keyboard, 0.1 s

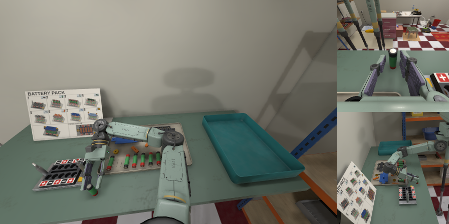R -307 509 209, 10 44 -89, -99 0 -10, 36. Base. Camera 560, 0 58 81, 100 0 0

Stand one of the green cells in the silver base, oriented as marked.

> d1 r1 s1 i3
